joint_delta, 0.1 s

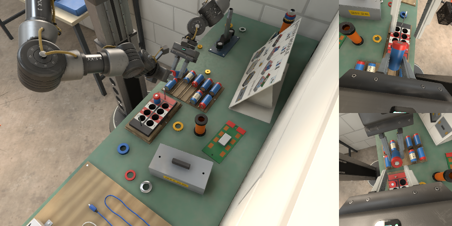R joints 71 38 -109 115 -33 -6 55, 374 -81 1006, -11 61 -78, 99 17 0, 46. L joints 53 28 -99 111 -25 -28 60, 371 -18 965, 11 -68 -73, -99 -16 0, 31. Torso joints 945. Base. Camera 894 -529 1708, -43 38 -82, 70 71 -4

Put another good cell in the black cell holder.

R481520516484538550465500 L489508503502522508478469 B500500500
